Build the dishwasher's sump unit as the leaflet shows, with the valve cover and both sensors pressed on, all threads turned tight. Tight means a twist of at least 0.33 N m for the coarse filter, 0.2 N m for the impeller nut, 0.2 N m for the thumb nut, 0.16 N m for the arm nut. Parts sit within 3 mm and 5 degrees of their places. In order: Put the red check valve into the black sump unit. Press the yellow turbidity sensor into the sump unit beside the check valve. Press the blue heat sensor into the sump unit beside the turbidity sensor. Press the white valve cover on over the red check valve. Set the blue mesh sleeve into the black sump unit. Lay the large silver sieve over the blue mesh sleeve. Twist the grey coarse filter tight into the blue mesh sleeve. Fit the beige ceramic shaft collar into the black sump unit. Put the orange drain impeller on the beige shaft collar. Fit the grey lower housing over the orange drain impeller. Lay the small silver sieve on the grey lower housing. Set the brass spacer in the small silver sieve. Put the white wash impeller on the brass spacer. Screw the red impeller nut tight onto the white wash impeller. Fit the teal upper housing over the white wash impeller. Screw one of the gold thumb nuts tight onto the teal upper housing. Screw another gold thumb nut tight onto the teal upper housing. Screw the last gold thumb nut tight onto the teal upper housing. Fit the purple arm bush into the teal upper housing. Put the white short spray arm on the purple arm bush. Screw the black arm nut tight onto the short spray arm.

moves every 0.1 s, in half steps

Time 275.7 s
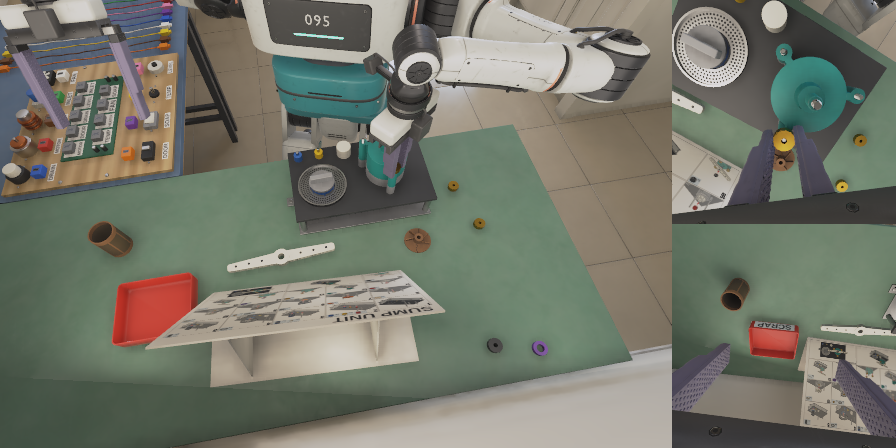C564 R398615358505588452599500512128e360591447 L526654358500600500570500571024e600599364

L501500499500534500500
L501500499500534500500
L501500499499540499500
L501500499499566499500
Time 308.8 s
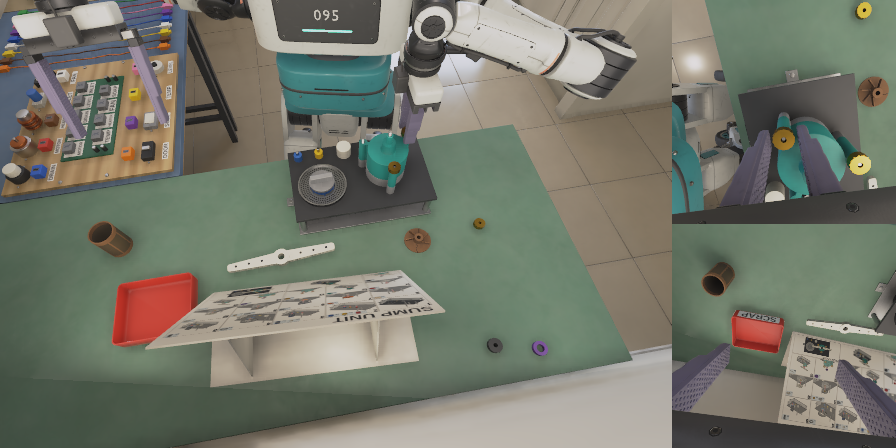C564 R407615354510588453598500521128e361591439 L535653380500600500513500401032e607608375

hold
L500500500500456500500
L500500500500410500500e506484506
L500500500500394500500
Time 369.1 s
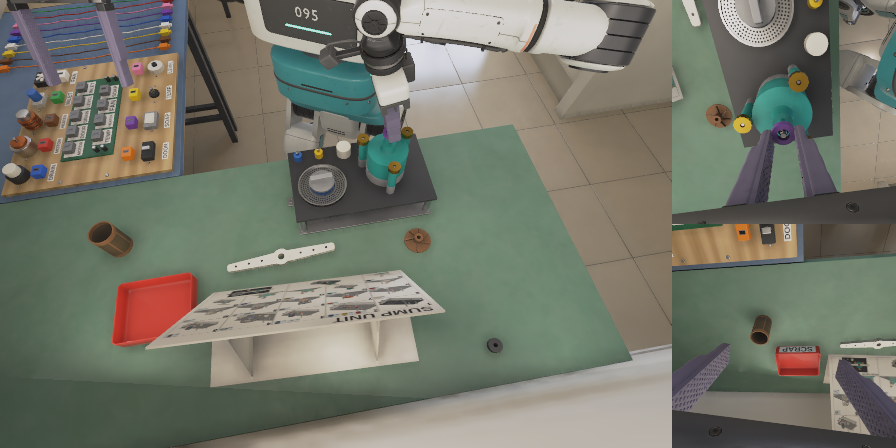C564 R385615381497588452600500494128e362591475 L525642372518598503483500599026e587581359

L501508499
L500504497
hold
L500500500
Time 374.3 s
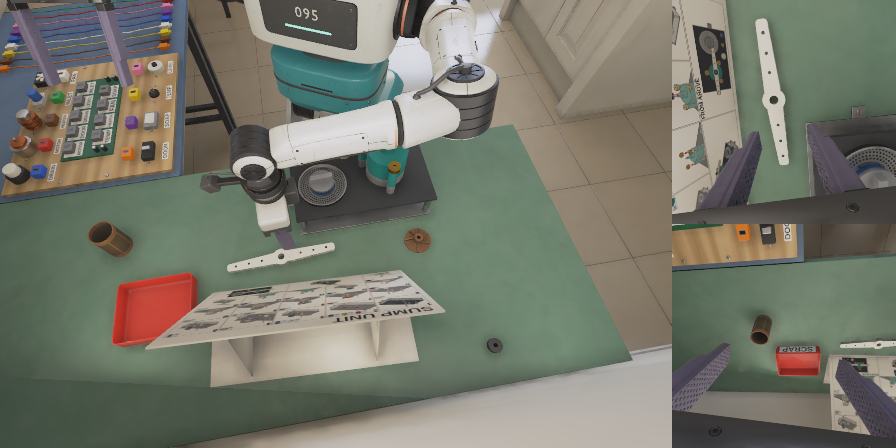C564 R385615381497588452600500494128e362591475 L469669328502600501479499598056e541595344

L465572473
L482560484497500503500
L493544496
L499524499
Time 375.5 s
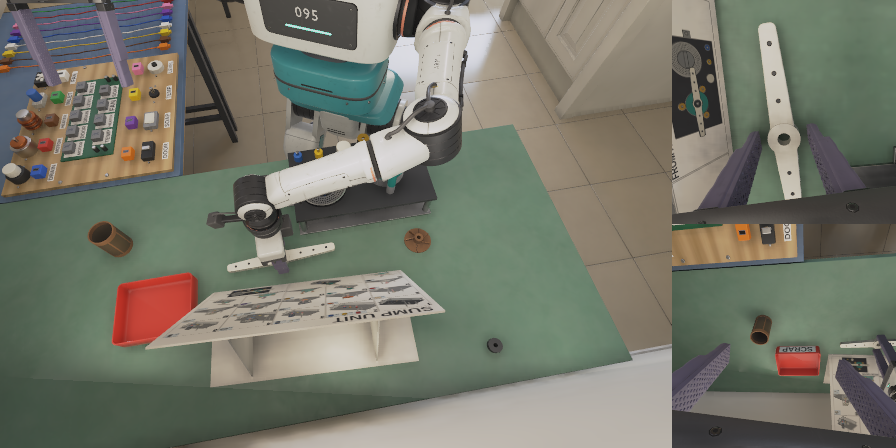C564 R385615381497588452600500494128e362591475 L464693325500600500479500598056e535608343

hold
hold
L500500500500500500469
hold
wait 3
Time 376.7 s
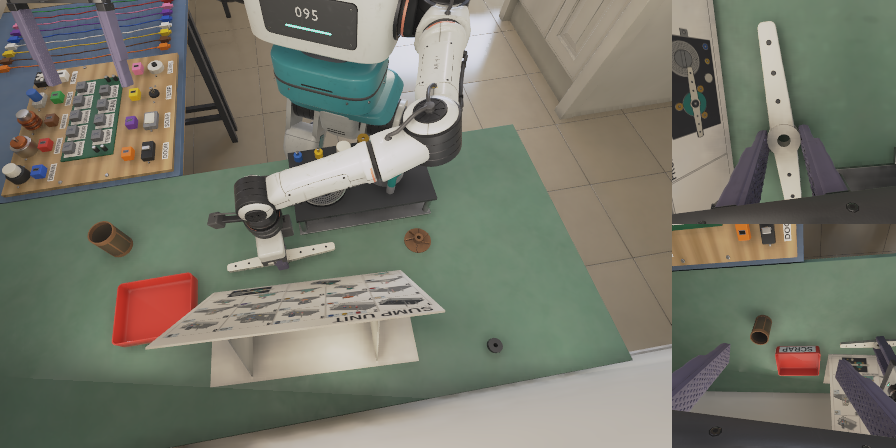C564 R385615381497588452600500494128e362591475 L464691325500600500479500598037e535607343

L500424500
L503406503
L514398511e520444506
L527400521e532442507
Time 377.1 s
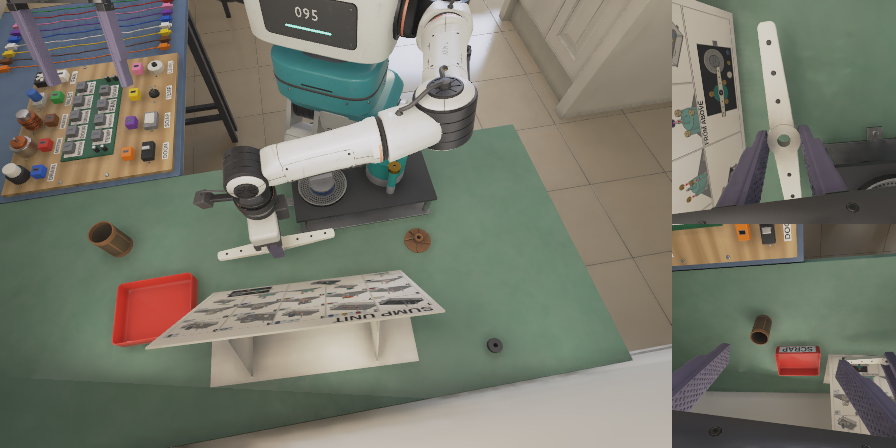C564 R385615381497588452600500494128e362591475 L465672326500600499479501598037e538597344

L544412533e549448507
L559424546503502500500
L569436553
L575448559501502499500
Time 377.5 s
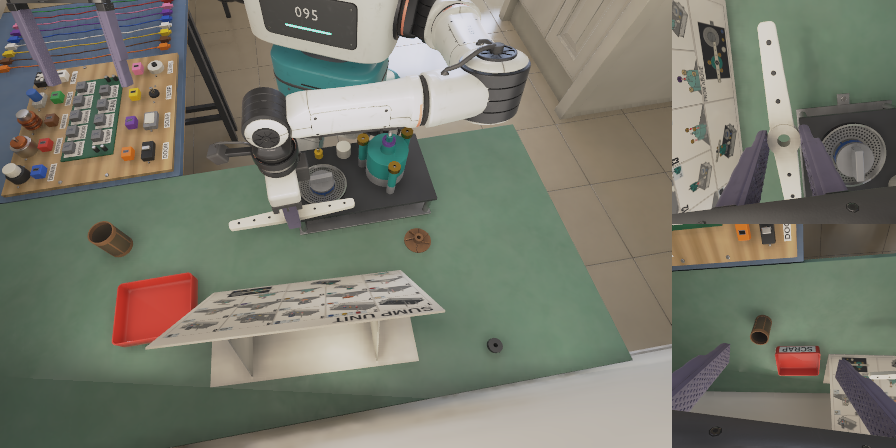C564 R385615381497588452600500494128e362591475 L477655335499600499480500598037e552588346

L577452561
L577452561501502499500
L577452561
L579454563e572482530
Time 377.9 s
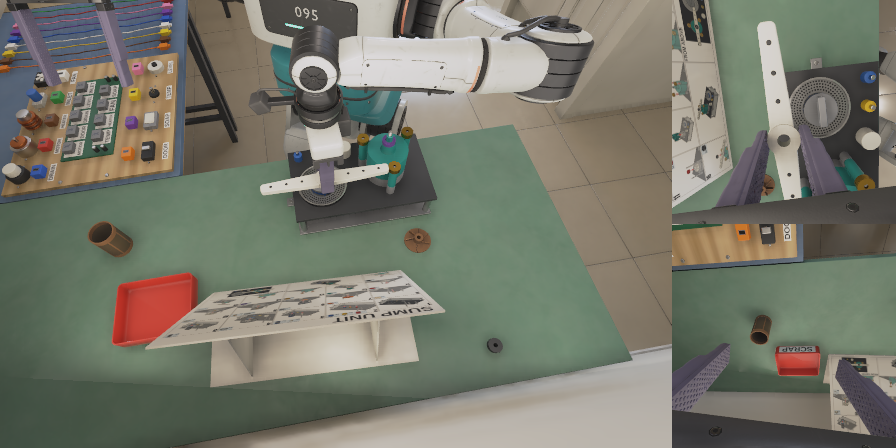C564 R385615381497588452600500494128e362591475 L494644348499600499481501598037e569583350

L577454561501502499500e570482534
L577454561e569488536
L580454561503502497500e568496537
L579460560e566502539
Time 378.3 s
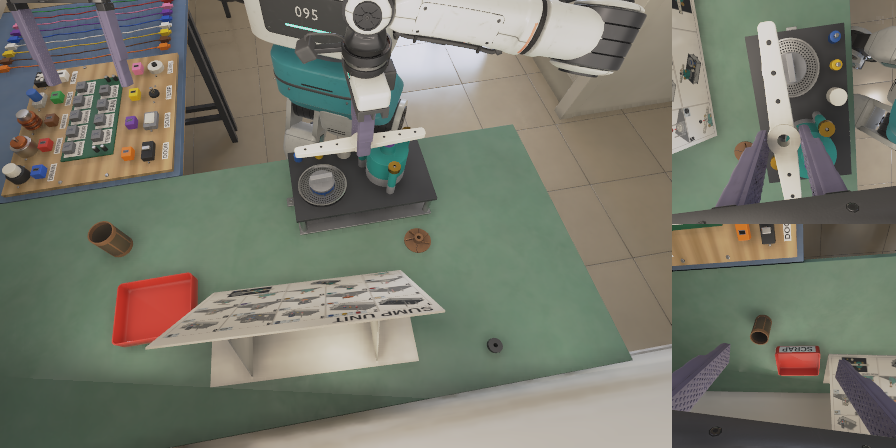C564 R385615381497588452600500494128e362591475 L511634361499600499482501598037e585581358

L572486556e563512536
L560512550501502499500
L539530531
L515538513
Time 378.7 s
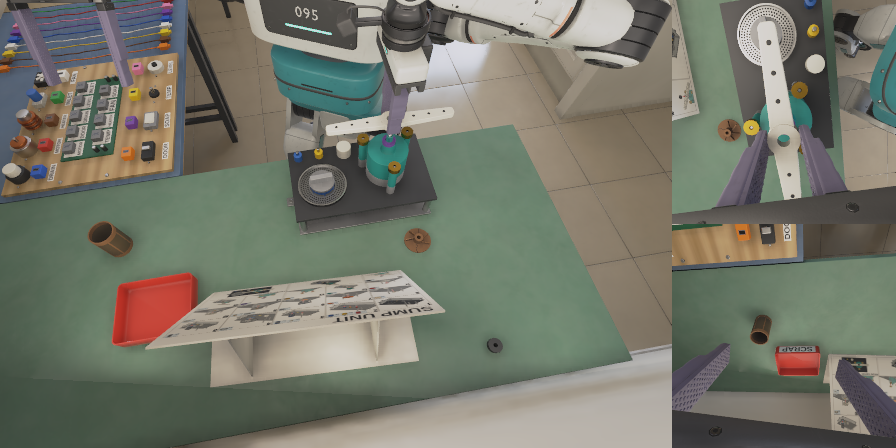C564 R385615381497588452600500494128e362591475 L524635371499600499483501599037e597584365

L503526503
hold
hold
L499500499
L499504499
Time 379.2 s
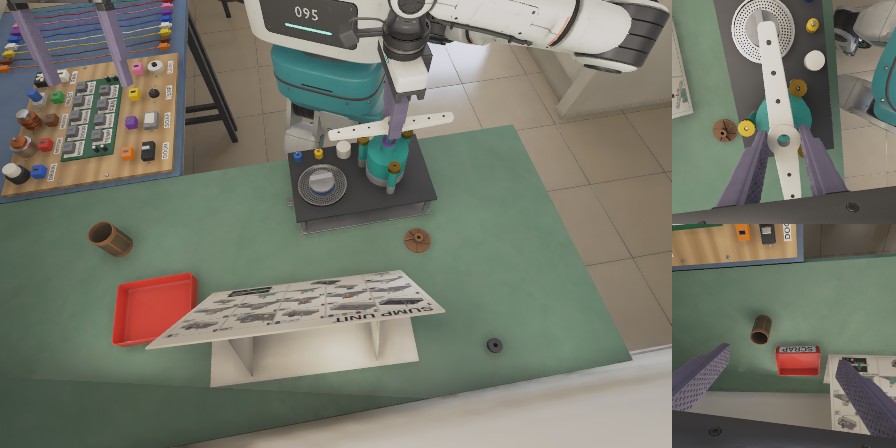C564 R385615381497588452600500494128e362591475 L524638372500600500483500599037e597586365

L500506500
L500508500
L500510500
L500512500
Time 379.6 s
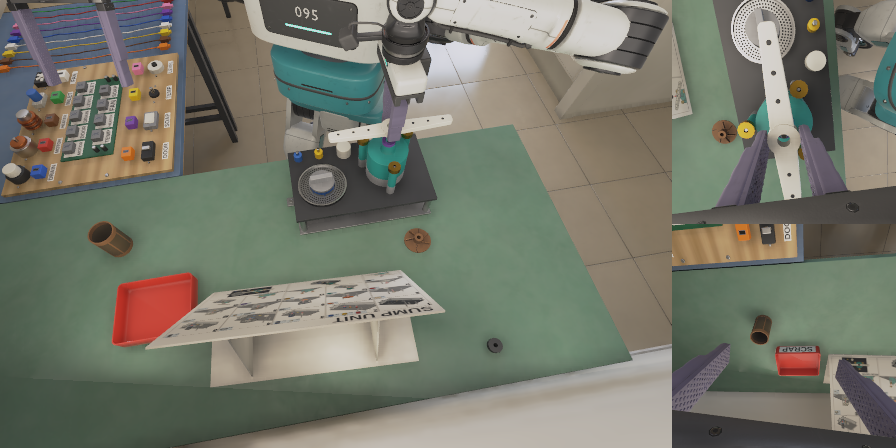C564 R385615381497588452600500494128e362591475 L524640372500600500483500599037e598587364

L500512500
L500512500
L500512500
L500508500
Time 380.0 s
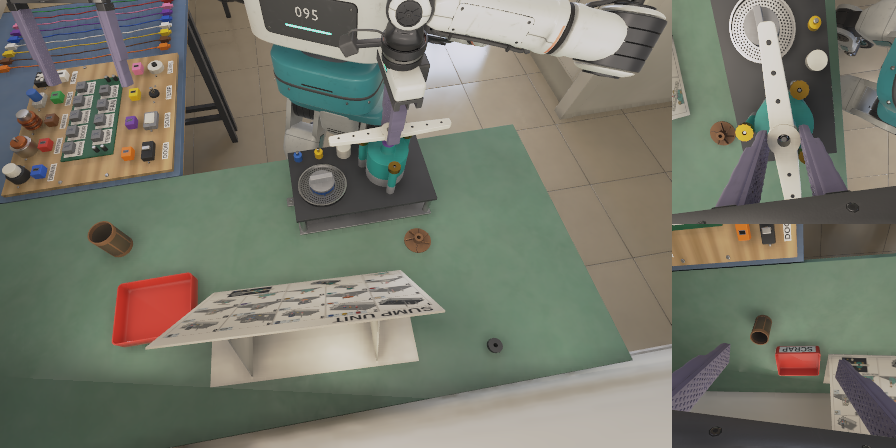C564 R385615381497588452600500494128e362591475 L524643372500600500483500599037e598588364

L500504497
hold
L501502499
L501502501
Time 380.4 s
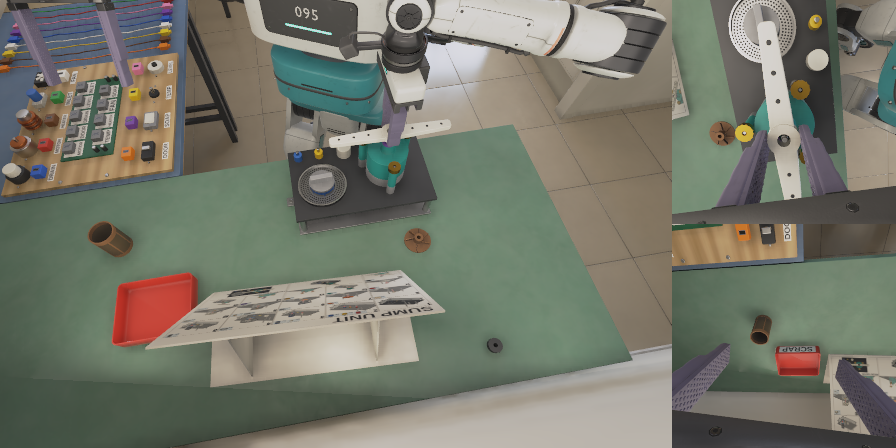C564 R385615381497588452600500494128e362591475 L524643372500600500483500599037e598588364

hold
L500502503
L499502501
L497500500
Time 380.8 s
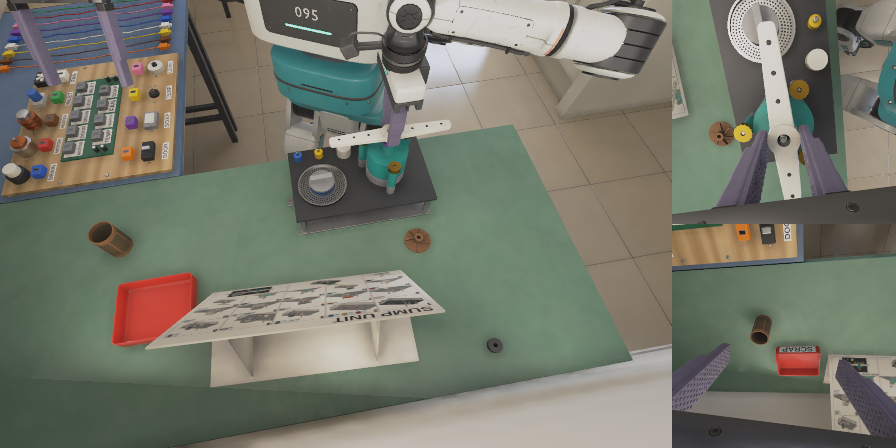C564 R385615381497588452600500494128e362591475 L524644372500600500483500599037e598588364

L496500499
L497502497
L499506499
L500510500
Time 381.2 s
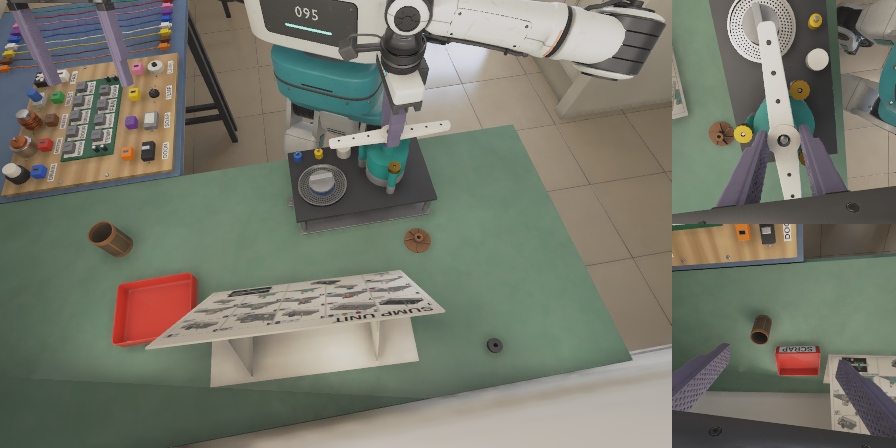C564 R385615381497588452600500494128e362591475 L524644372500600500483500599037e598588364

L500512500
L500512500
L500510500
hold
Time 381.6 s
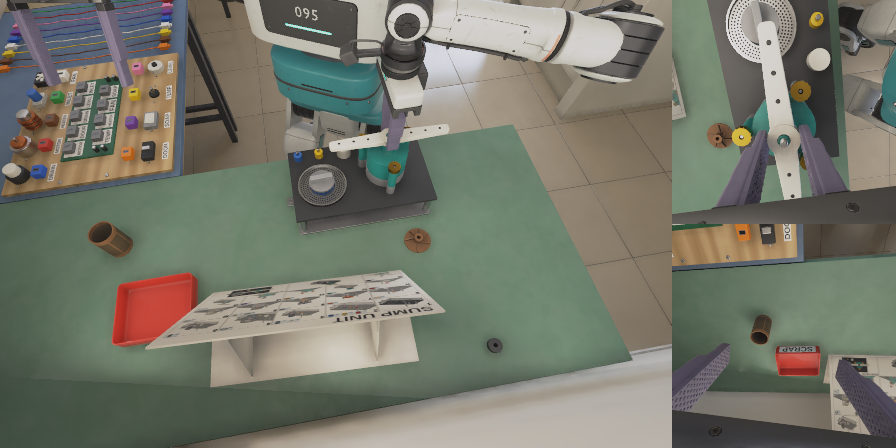C564 R385615381497588452600500494128e362591475 L524647372500600500483500599037e598590364

hold
L500500500
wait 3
L500500500500500500511
hold
hold
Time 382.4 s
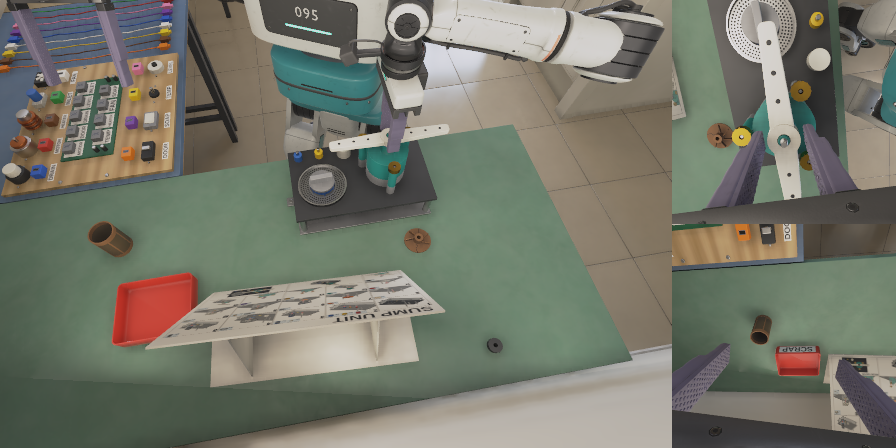C564 R385615381497588452600500494128e362591475 L524647372500600500483500599048e598590364

hold
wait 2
L500480500
L501458496501502501500
L509438483500506500500
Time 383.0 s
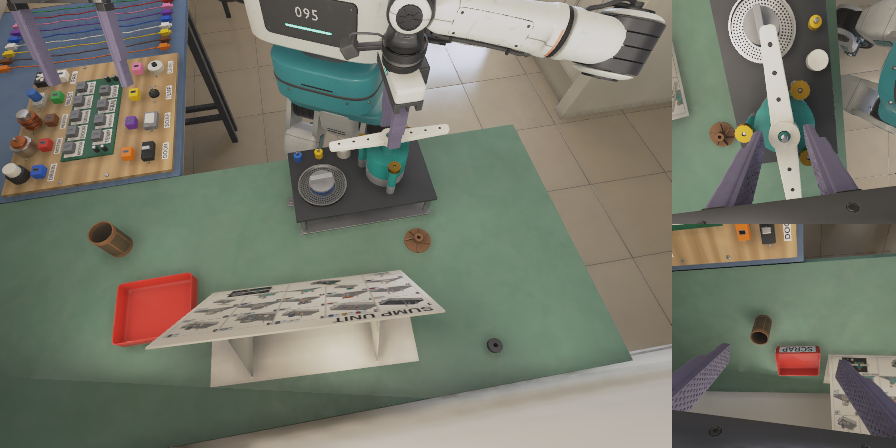C564 R385615381497588452600500494128e362591475 L524642371499600500484500599048e598589364

L519436465500512500500
L530466442500522500500
L542504423500532500500
L546532415499534499500
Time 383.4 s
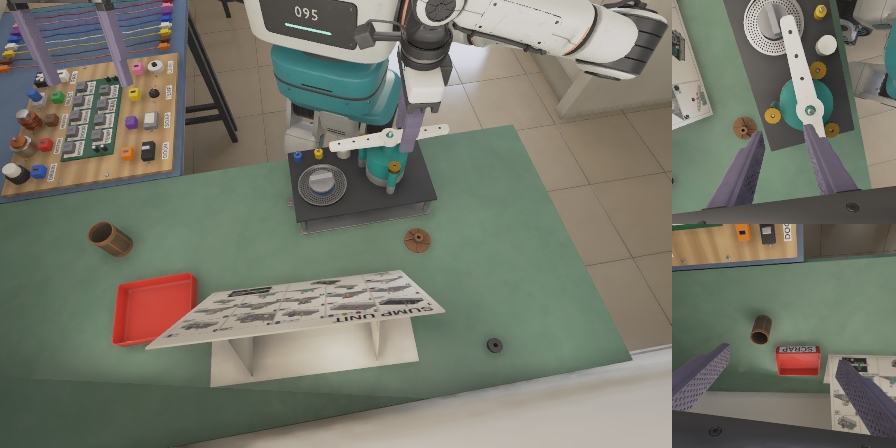C564 R385615381497588452600500494128e362591475 L530635360499600500500500600048e602592366

L547544417499532499500
L544548417499532499500e523532514
L543548418499532499500e517526511
L543550418499532499500e510520507
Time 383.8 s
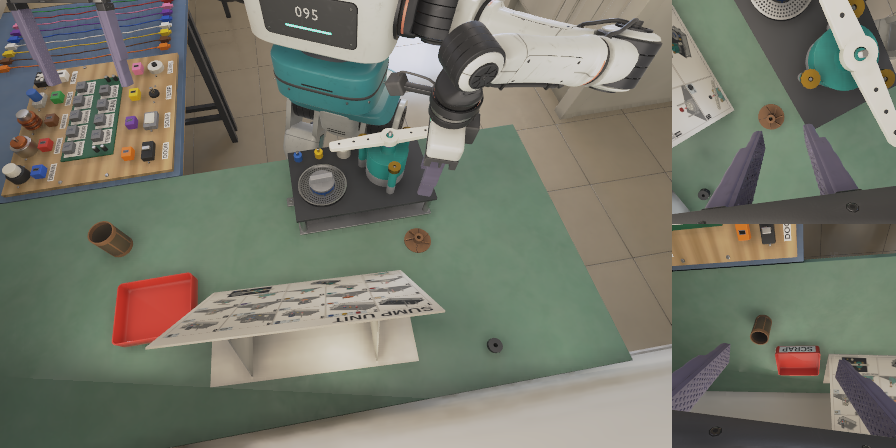C564 R385615381497588452600500494128e362591475 L540644342499600501524499597048e607599369

L544550417499532499500
L544548417497532500500
L543550418497532500500
L543550418497532500500
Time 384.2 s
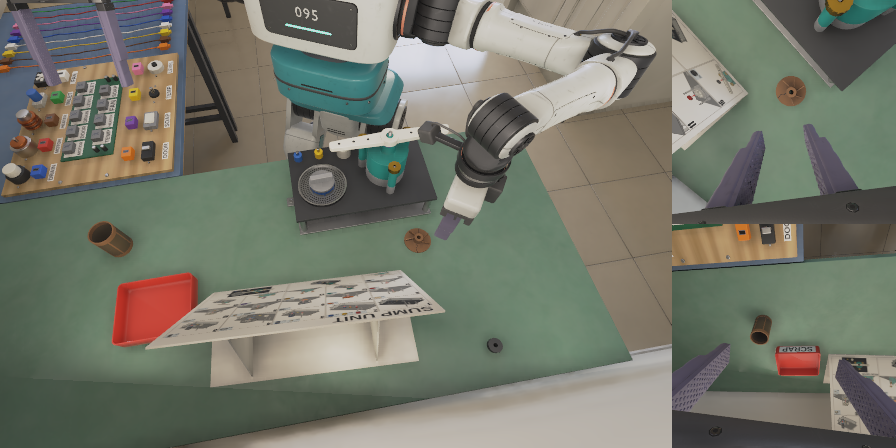C564 R385615381497588452600500494128e362591475 L550655324499600501546499589048e607603369

L543550415497532500500
L543550415497532500500
L543550418499532499500
L543548418497532497500
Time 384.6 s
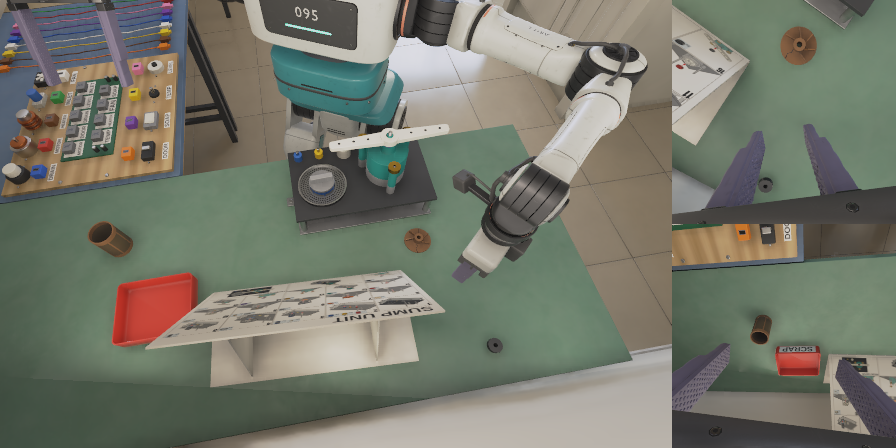C564 R385615381497588452600500494128e362591475 L559665306499600502566499575048e604606365

L542548417496534499500
L543550415497534500500
L542550417497532500500
L539546423497530500500e449508460
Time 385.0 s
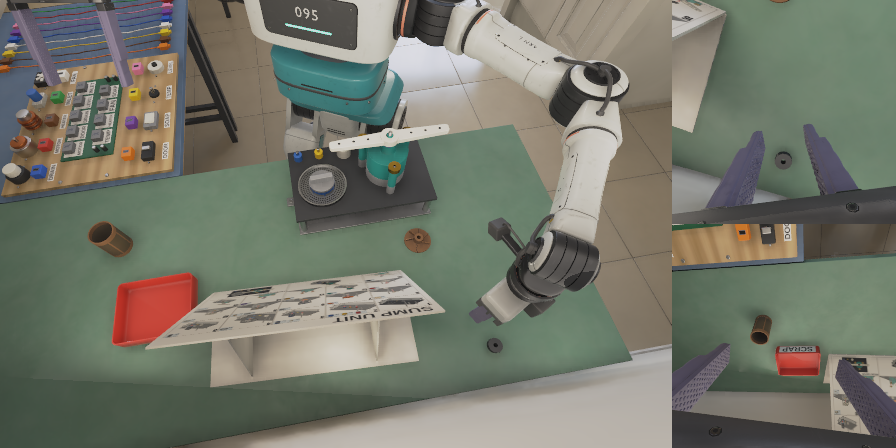C564 R385615381497588452600500494128e362591475 L569676288499600501583500556048e596608358

L534540430497526500500
L526530444496520499500
L517522461497516497500
L510512479
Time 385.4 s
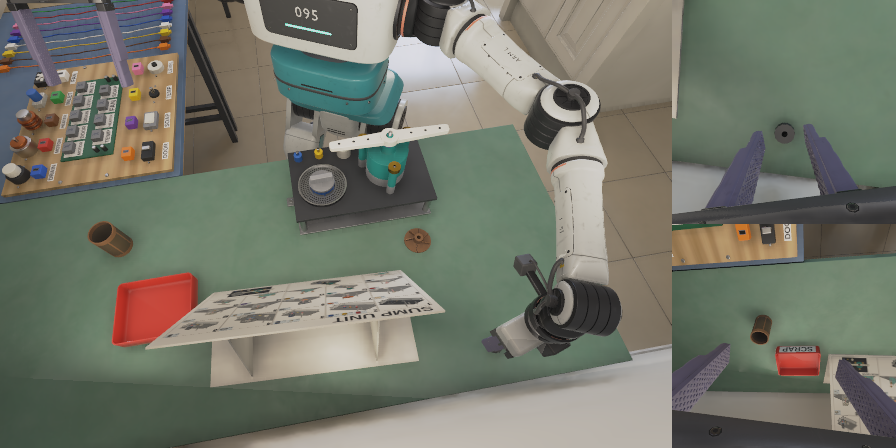C564 R385615381497588452600500494128e362591475 L575682277499600501591500542048e585611350

L503504492
hold
hold
L501522499
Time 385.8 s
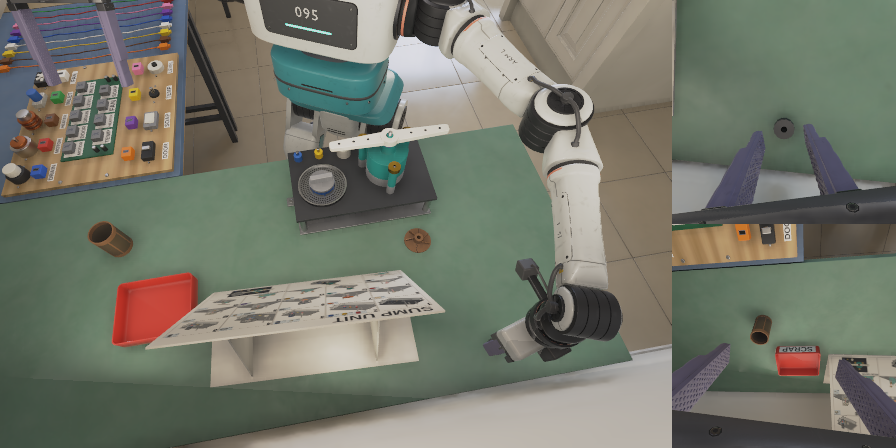C564 R385615381497588452600500494128e362591475 L575683276500600500591500542048e584611350

L500542497
L499548499
L497540500
L500522500
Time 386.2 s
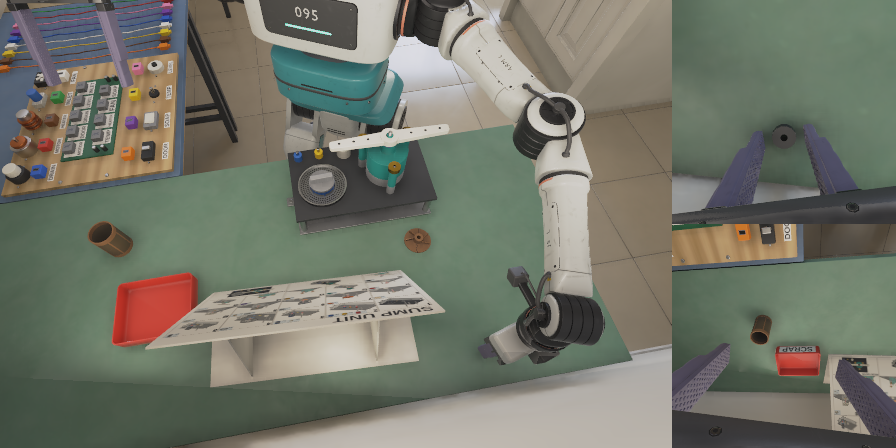C564 R385615381497588452600500494128e362591475 L575692275500600500591500542048e583615349

L500508500
hold
L500500500500500500467
hold
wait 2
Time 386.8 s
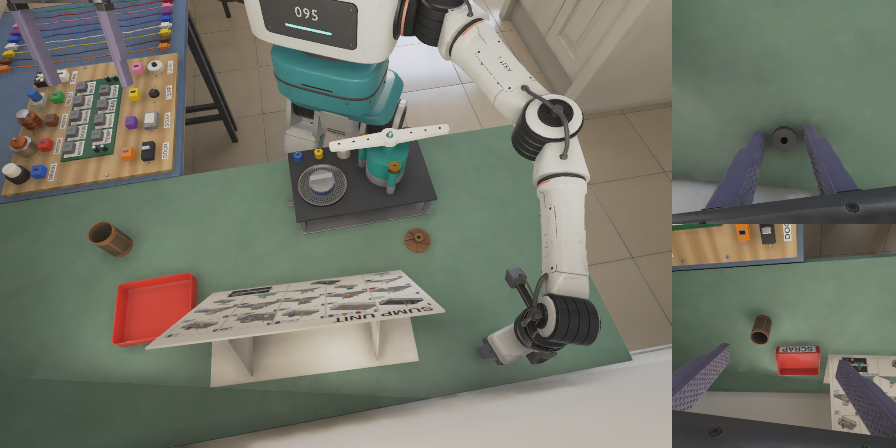C564 R385615381497588452600500494128e362591475 L575693275500600500591500542048e583615349

hold
hold
hold
hold
L499478501500498500500
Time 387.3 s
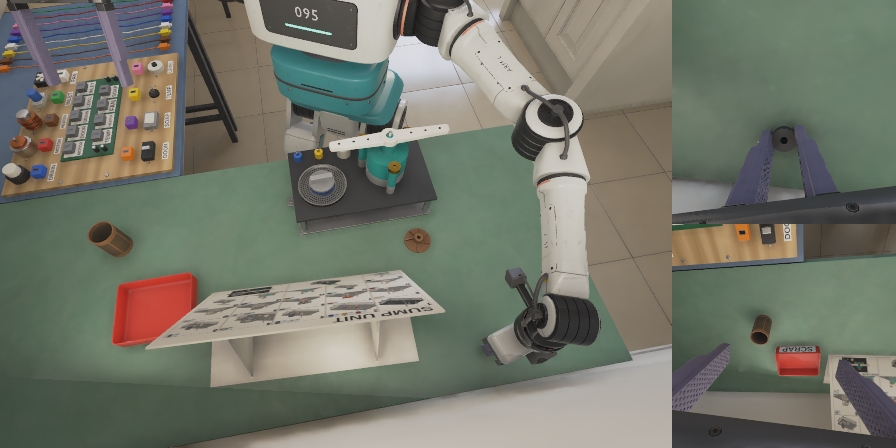C564 R385615381497588452600500494128e362591475 L575693275500600500591500542026e583615349

L496456507500494500500
L489438523500486500500
L480432539500474500500
L470434558501460501500
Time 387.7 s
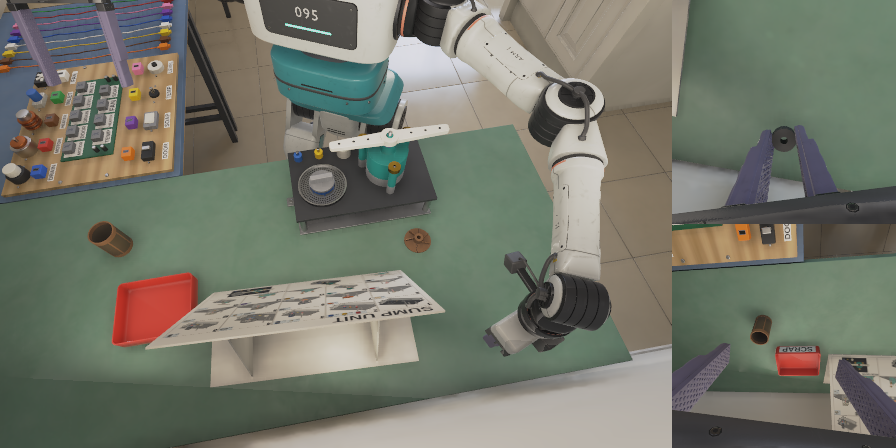C564 R385615381497588452600500494128e362591475 L573681280500600499586500552026e590610353

L463444573501450501500
L458452580501444501500
L456458583503442503500
L456460583503442503500
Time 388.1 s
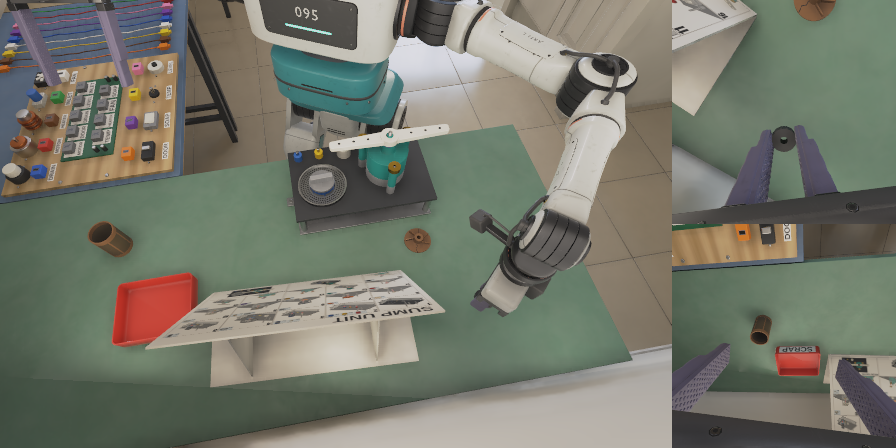C564 R385615381497588452600500494128e362591475 L564670297500600499558501581026e601606362

L456460583503440500500
L454458585503440500500e520484523
L454458585503442503500
L456460583503442503500
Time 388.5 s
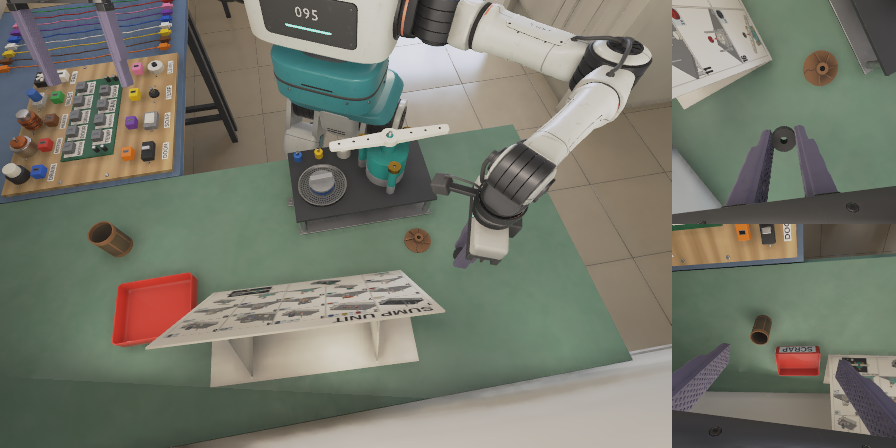C564 R385615381497588452600500494128e362591475 L554661315500600499518501598026e607604368

L456460583503440500500
L453458583503440500500
L453458583501442501500
L456460583503442503500
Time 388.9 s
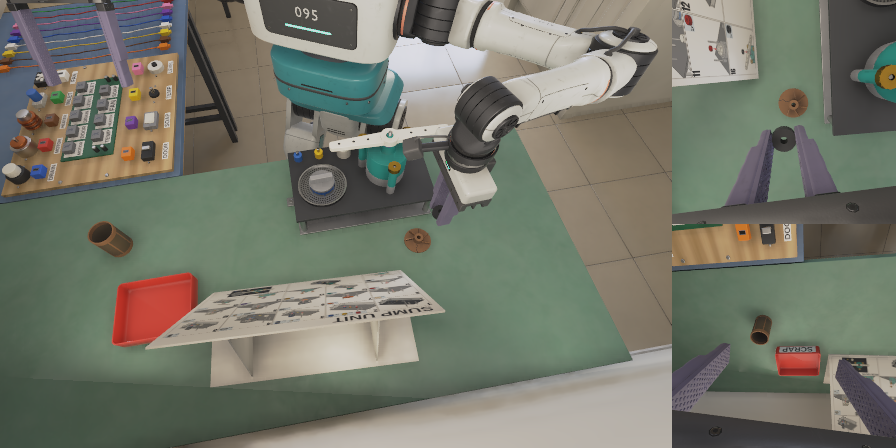C564 R385615381497588452600500494128e362591475 L545652333500600498474502596026e608602370

L456460583504442501500
L453458583503442500500
L453458583503442500500
L454458585504440501500e476458487
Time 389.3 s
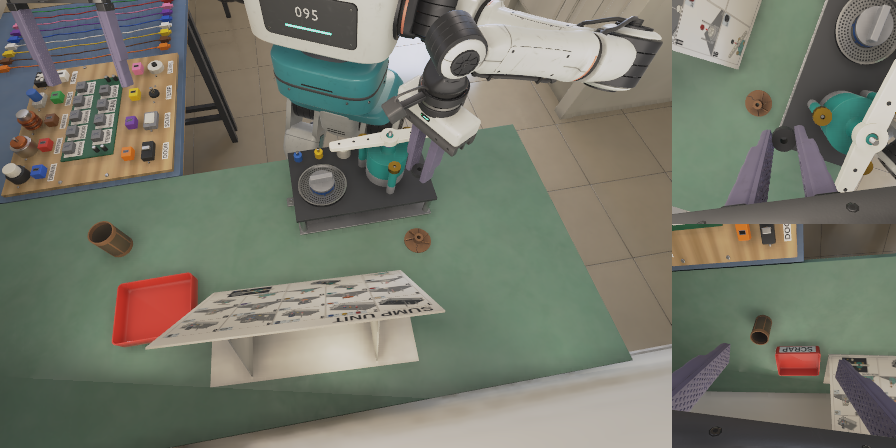C564 R385615381497588452600500494128e362591475 L535643351500600499435501576026e605597368

L454460582504442501500e472450488
L456468577501446501500
L461480569501452501500
L471498551504466501500
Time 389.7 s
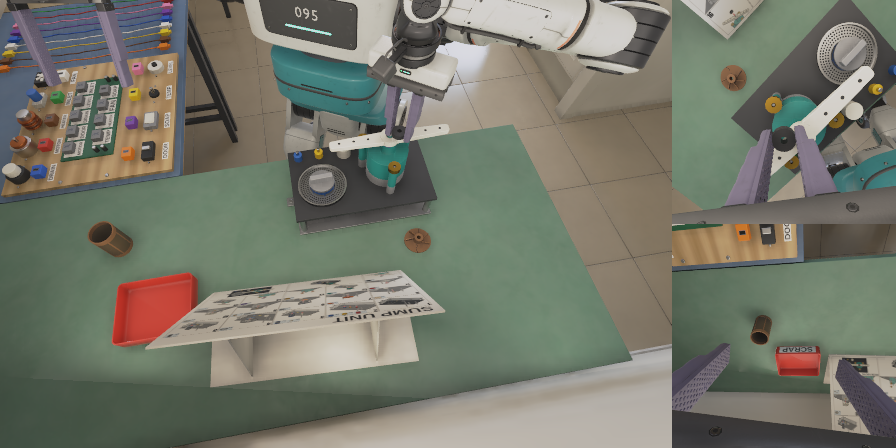C564 R385615381497588452600500494128e362591475 L526636368500600499410501544026e599587366

L481512530504480501500
L490512513503490500500
hold
hold
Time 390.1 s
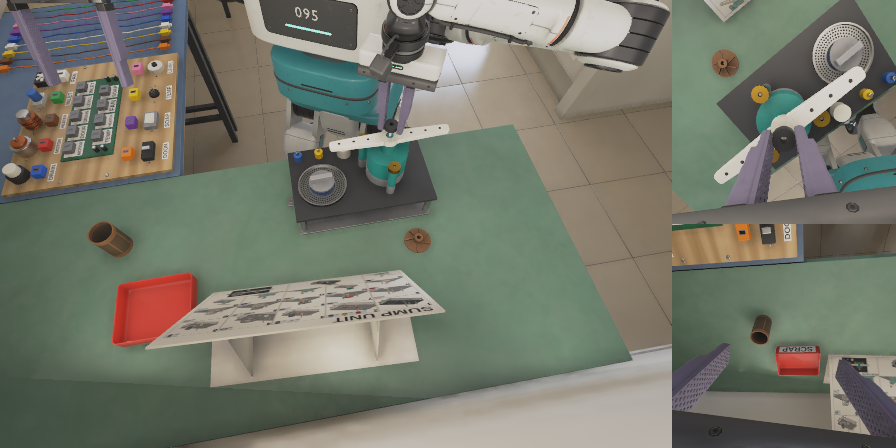C564 R385615381497588452600500494128e362591475 L524638372500600500406500535026e597586365

L500500500
hold
L501504501
L501506501
L500508500
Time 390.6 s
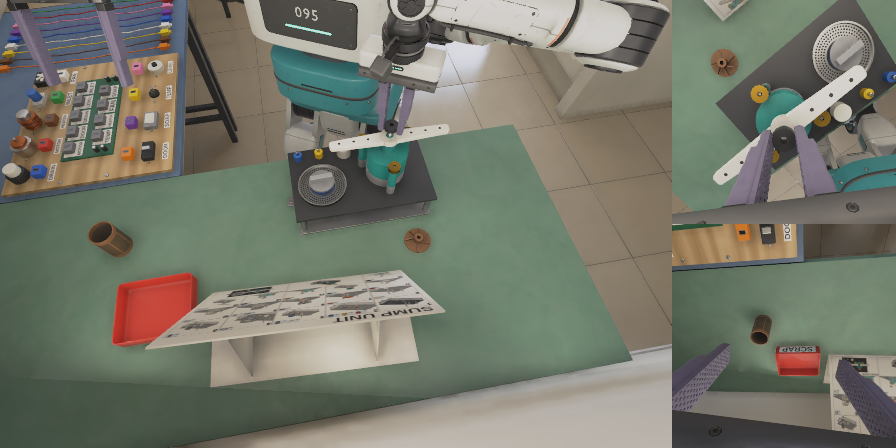C564 R385615381497588452600500494128e362591475 L524639372500600500406500535026e598586365

L500510500
L500512500
L500512500
L500512500
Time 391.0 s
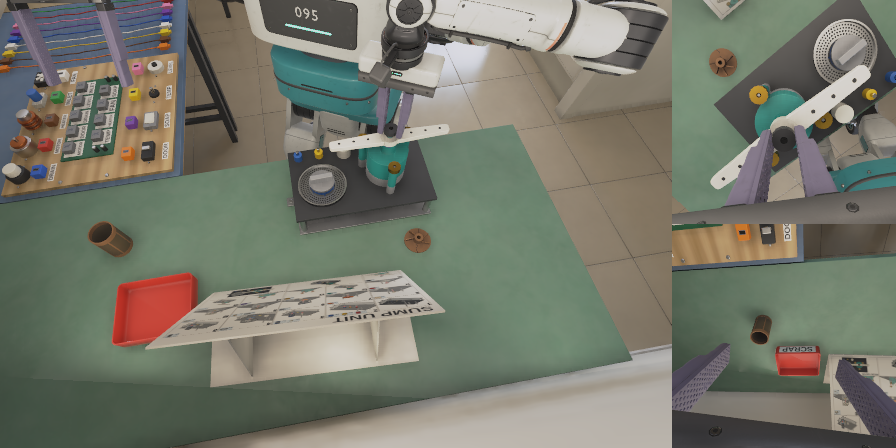C564 R385615381497588452600500494128e362591475 L524641372500600500406500535026e598587364

L500510500
hold
hold
L500504500500544500500
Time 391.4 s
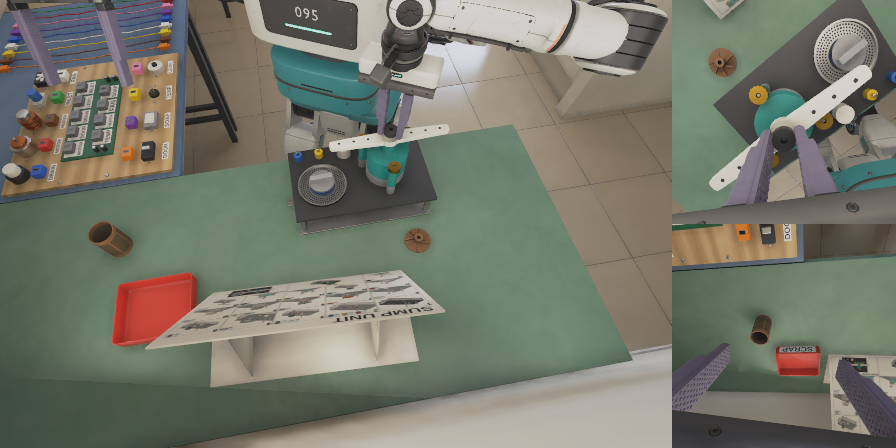C564 R385615381497588452600500494128e362591475 L524642372500600500408500539026e598587364

L500502500499588501500
L500502500500606500500e499510493
L500502500500608500500
L500502500500608500500
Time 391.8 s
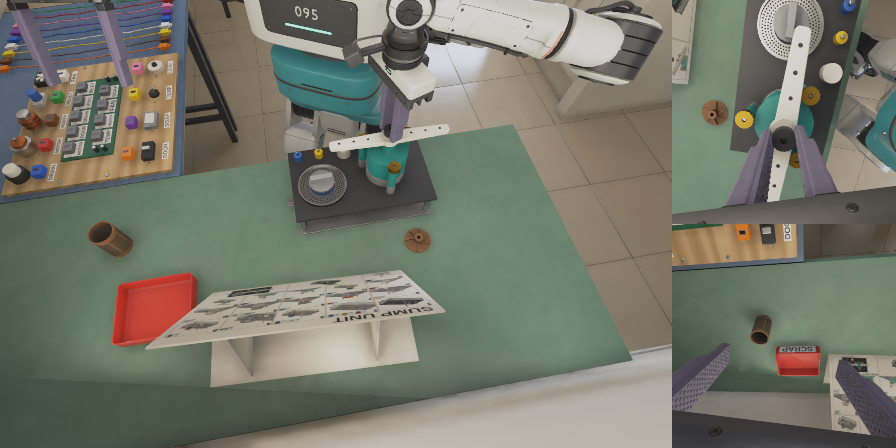C564 R385615381497588452600500494128e362591475 L524642372500600500462500593026e597590363

L500500500500606500500
L500500500500606500500e497510494
L500500500500606500500
L499500501500606500500
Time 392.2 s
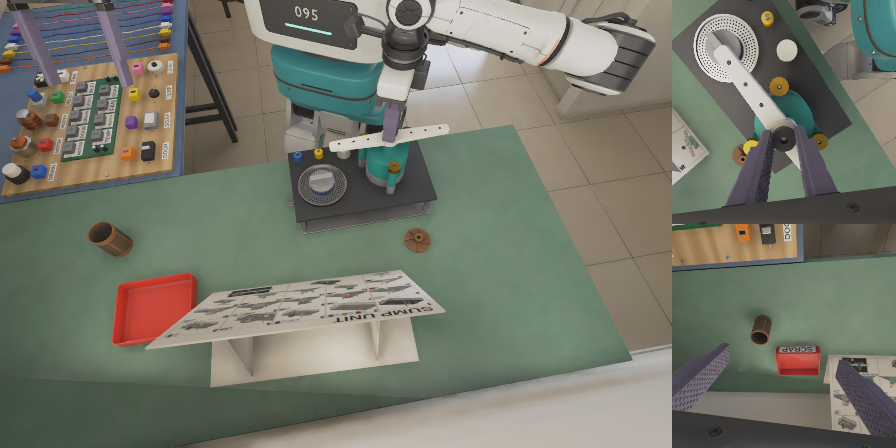C564 R385615381497588452600500494128e362591475 L524642372500600500540500592026e597593361

L499500501500606500500e496510493
L499500501500606500500
L499500501500606500500
L499500501500606500500
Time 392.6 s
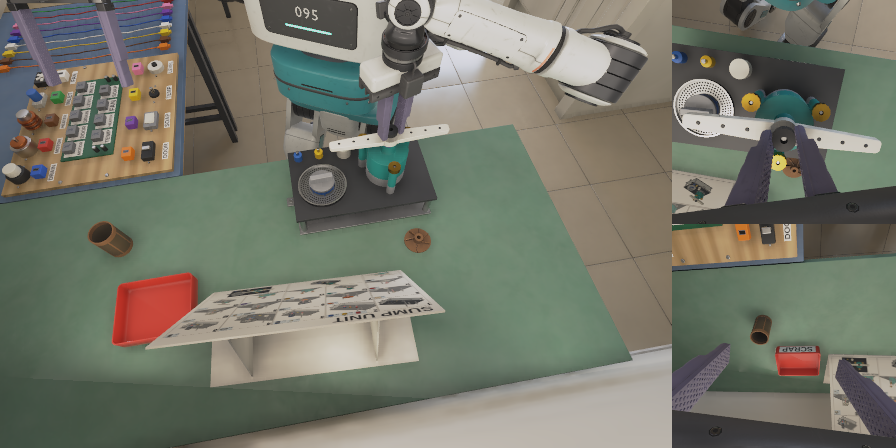C564 R385615381497588452600500494128e362591475 L524642372500600500594500535026e595596359

L499500501500606500500e496512493
L499500501500606500500
L500500500500606500500
L500500500500606500500e493514493
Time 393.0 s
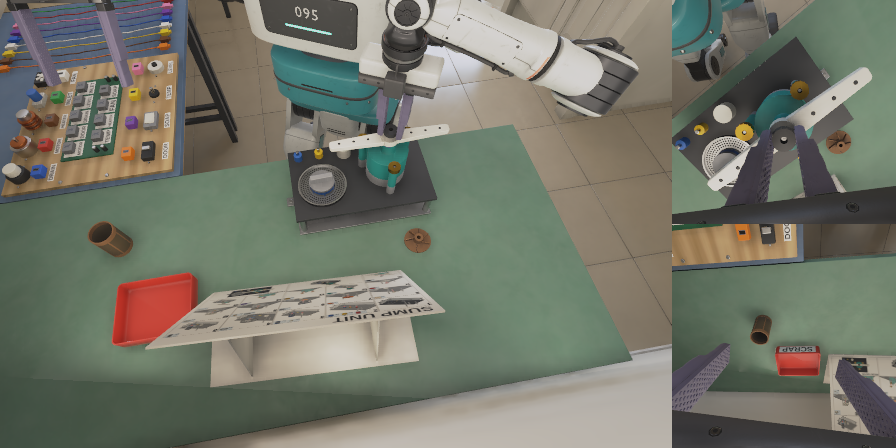C564 R385615381497588452600500494128e362591475 L524642372500600500590500457026e594599357

L500500500500606500500e496508496
L500500500500606500500e501498501
L500500500500602500500
L500500500500584500500
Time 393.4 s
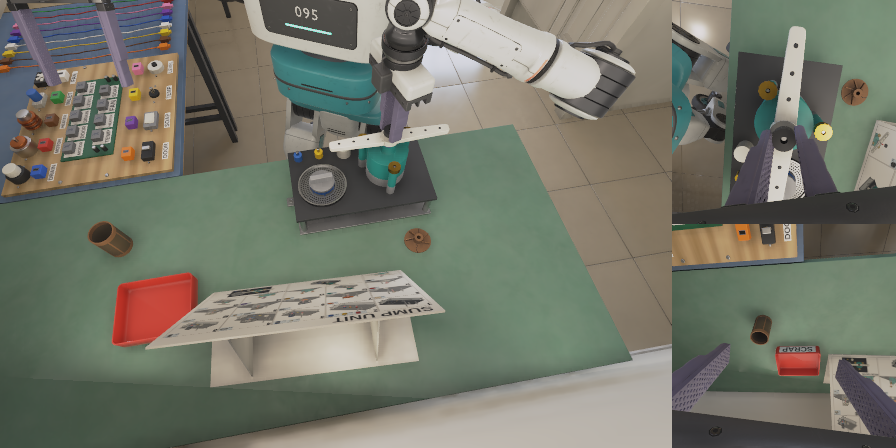C564 R385615381497588452600500494128e362591475 L524642372500600500535500406026e594600357

L500500500500562500510e496508496
L500500500500536500509
L500500500500518500500
hold
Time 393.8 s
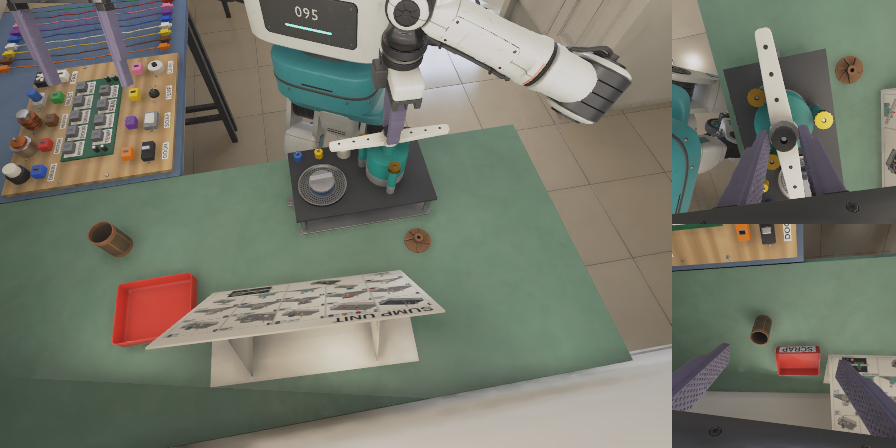C564 R385615381497588452600500494128e362591475 L524642372500600500511500401035e593601356

L500500500500502500500
hold
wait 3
L500500500500454500500
L500500500500410500500e508484509
